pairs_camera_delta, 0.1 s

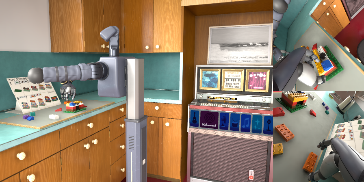R -621 57 2181, 1 99 13, -32 13 -94, 85, tips 15 -3 124, 24 97 126, 6 97 125, -10 40 66, -22 39 60. L -492 56 1810, -12 98 19, -46 11 -88, 27, tips 15 -18 124, 15 -77 125, 6 -43 68, -10 -41 60, -22 -41 53. Base. Camera 413, -1 -99 -13

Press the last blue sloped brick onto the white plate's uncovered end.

R: position x=-1 y=+0 z=-1 rotation rx=+0.1 ry=+0.1 rz=+0.0 grip=-1 thumb thumb_x=+0 thumb_y=+0 thumb_z=+0 index index_x=+0 index_y=+0 index_z=-1 middle middle_x=+0 middle_y=-1 middle_z=+0 ring ring_x=+0 ring_y=+0 ring_z=-1 little little_x=+0 little_y=+0 little_z=+0 | L: position x=-30 y=+2 z=-31 rotation rx=-0.6 ry=+13.2 rz=+0.8 grip=-1 thumb thumb_x=+0 thumb_y=+1 thumb_z=+0 index index_x=-1 index_y=+2 index_z=+0 middle middle_x=+0 middle_y=+0 middle_z=+4 ring ring_x=+0 ring_y=+0 ring_z=+2 little little_x=+1 little_y=+1 little_z=+3 | base forward=+0 left=+0 turn_left=+0.0
